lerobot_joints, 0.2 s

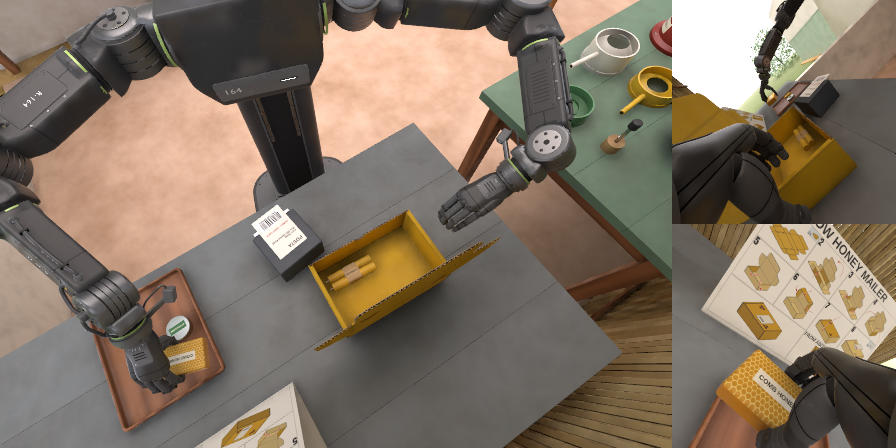R joints 90 57 -108 94 61 -44 49, 598 -288 98, 0 0 -100, 100 7 0, 53, tips 13 6 105, 18 72 105, 3 72 105, -11 71 102, -23 70 91. L joints 59 80 -70 95 136 -62 -81, 450 325 137, 6 -25 -97, -22 94 -26, 52, tips 12 -7 104, 18 -72 105, 3 -72 105, -11 -72 102, -23 -74 92. Torso joints 709. Base. Camera 687 52 800, -38 4 -92, 23 97 -6
{"right_j1.pos": 90.4, "right_j2.pos": 56.7, "right_j3.pos": -107.8, "right_j4.pos": 93.7, "right_j5.pos": 60.5, "right_j6.pos": -43.8, "right_j7.pos": 48.6, "right_grip.pos": 66, "right_thumb_x.pos": 12.9, "right_thumb_y.pos": 6.2, "right_thumb_z.pos": 104.5, "right_index_x.pos": 17.6, "right_index_y.pos": 71.9, "right_index_z.pos": 105.3, "right_middle_x.pos": 3.2, "right_middle_y.pos": 71.7, "right_middle_z.pos": 104.9, "right_ring_x.pos": -10.9, "right_ring_y.pos": 71.5, "right_ring_z.pos": 102.3, "right_little_x.pos": -22.8, "right_little_y.pos": 70.3, "right_little_z.pos": 91.3, "left_j1.pos": 59.4, "left_j2.pos": 79.7, "left_j3.pos": -70.4, "left_j4.pos": 94.7, "left_j5.pos": 136.2, "left_j6.pos": -62.0, "left_j7.pos": -80.7, "left_grip.pos": 65, "left_thumb_x.pos": 12.4, "left_thumb_y.pos": -6.7, "left_thumb_z.pos": 104.2, "left_index_x.pos": 18.0, "left_index_y.pos": -71.8, "left_index_z.pos": 105.1, "left_middle_x.pos": 3.2, "left_middle_y.pos": -71.7, "left_middle_z.pos": 104.8, "left_ring_x.pos": -10.8, "left_ring_y.pos": -72.1, "left_ring_z.pos": 102.2, "left_little_x.pos": -22.7, "left_little_y.pos": -73.8, "left_little_z.pos": 91.9, "t1.pos": 709.4, "forward.pos": 0.0, "left.pos": 0.0, "turn_left.pos": 0.0}

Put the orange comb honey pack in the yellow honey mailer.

{"right_j1.pos": 91.2, "right_j2.pos": 51.5, "right_j3.pos": -106.0, "right_j4.pos": 102.8, "right_j5.pos": 55.2, "right_j6.pos": -51.2, "right_j7.pos": 58.5, "right_grip.pos": 47, "right_thumb_x.pos": 11.5, "right_thumb_y.pos": 25.3, "right_thumb_z.pos": 102.5, "right_index_x.pos": 17.6, "right_index_y.pos": 63.2, "right_index_z.pos": 104.8, "right_middle_x.pos": 3.6, "right_middle_y.pos": 64.8, "right_middle_z.pos": 103.8, "right_ring_x.pos": -10.8, "right_ring_y.pos": 69.2, "right_ring_z.pos": 102.3, "right_little_x.pos": -22.4, "right_little_y.pos": 68.4, "right_little_z.pos": 91.5, "left_j1.pos": 59.5, "left_j2.pos": 79.8, "left_j3.pos": -70.4, "left_j4.pos": 94.8, "left_j5.pos": 136.2, "left_j6.pos": -62.0, "left_j7.pos": -80.6, "left_grip.pos": 65, "left_thumb_x.pos": 12.4, "left_thumb_y.pos": -6.6, "left_thumb_z.pos": 104.2, "left_index_x.pos": 17.9, "left_index_y.pos": -71.5, "left_index_z.pos": 105.0, "left_middle_x.pos": 3.3, "left_middle_y.pos": -71.9, "left_middle_z.pos": 104.8, "left_ring_x.pos": -10.7, "left_ring_y.pos": -72.2, "left_ring_z.pos": 102.2, "left_little_x.pos": -22.7, "left_little_y.pos": -73.7, "left_little_z.pos": 91.9, "t1.pos": 708.8, "forward.pos": 0.1, "left.pos": 0.1, "turn_left.pos": 0.0}
